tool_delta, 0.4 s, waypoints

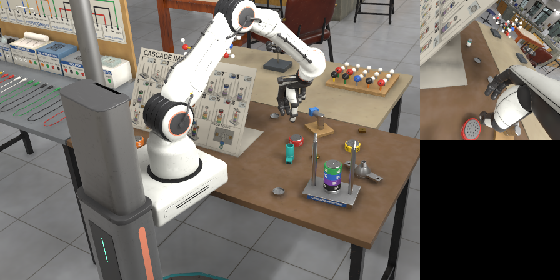R 238 979 1773, -3 100 -3, -27 3 96, 44, tips 21 34 177, 34 99 178, 9 99 178, -14 57 94, -30 55 84. Base. Camera 1083, -4 52 85, 100 7 0

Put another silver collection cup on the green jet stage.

R491658532498496501499t500500500i500500500m500500500r500500500l500500500
